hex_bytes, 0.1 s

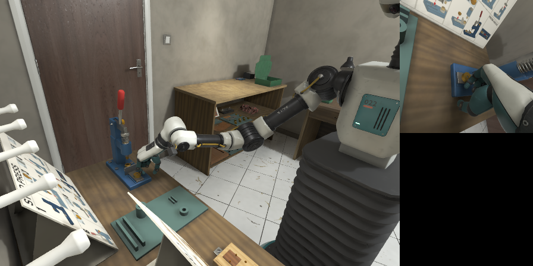R -175 515 700, -3 99 15, -98 0 -21, 18, tips 14 22 124, 15 66 124, 6 43 74, -10 40 66, -21 39 60. Base. Camera 559, 3 42 90, 100 -7 0

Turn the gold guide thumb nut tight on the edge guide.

84B8417EC800800800C718008008007FC81C7FC800800800800800800800800800800800800
